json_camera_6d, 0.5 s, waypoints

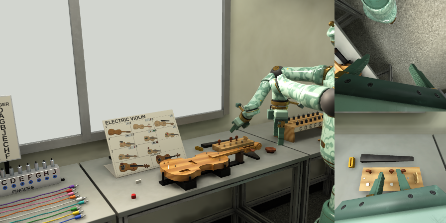R 402 106 1927, -31 57 76, 77 -32 55, 34. L 446 104 1291, 3 97 23, -19 23 -95, 110. Base. Camera 684, -3 -97 -23
{"right": {"position": [0.402, 0.106, 1.927], "rotation": [-0.559, -0.757, 0.340, 0.771, -0.322, 0.550], "gripper": 0.034}, "left": {"position": [0.446, 0.104, 1.291], "rotation": [0.982, 0.011, -0.188, -0.185, 0.234, -0.954], "gripper": 0.110}, "base": [0.000, 0.000, 0.000]}

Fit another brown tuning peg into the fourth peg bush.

{"right": {"position": [0.398, 0.128, 1.953], "rotation": [-0.386, -0.808, 0.445, 0.868, -0.154, 0.472], "gripper": 0.034}, "left": {"position": [0.446, 0.104, 1.291], "rotation": [0.982, 0.011, -0.188, -0.185, 0.234, -0.955], "gripper": 0.110}, "base": [0.000, 0.000, 0.000]}
